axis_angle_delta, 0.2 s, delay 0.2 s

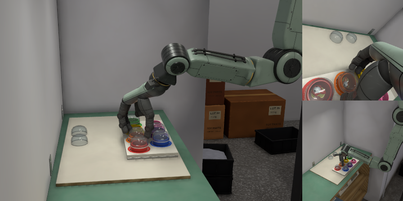R 543 -131 58, 0 0 -100, 50 -87 0, 61, tips 19 16 149, 30 96 150, 8 96 149, -13 50 72. Base. Camera 906 919 464, -35 -90 -27, -93 36 1

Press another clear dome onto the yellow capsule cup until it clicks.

position: 0.3 -0.1 1.1; gripper: 6.0; thumb: 0.0 0.1 0.0; index: 0.1 0.0 0.0; middle: 0.0 0.0 0.0; ring: 0.0 -0.2 0.7
base: 0.0 0.0 0.0
